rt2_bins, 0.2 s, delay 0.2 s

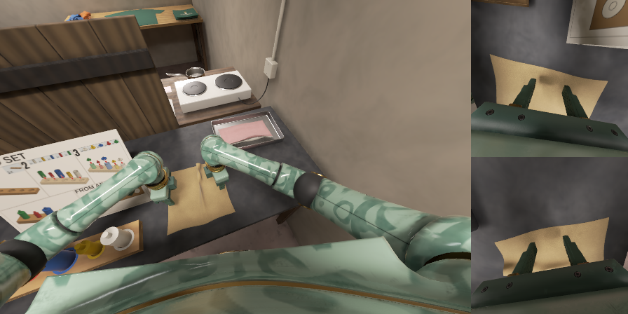R 415 30 45, 0 1 -100, -95 -31 0, 52. L 370 217 45, -1 0 -100, 99 11 -1, 53. Base. Head -6 55. Camera 123 -7 627, 57 -6 -82, -10 -99 0

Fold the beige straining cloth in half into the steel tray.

0 128 128 119 128 128 128 133 128 128 118 128 128 128 132 128 128 128 128 128
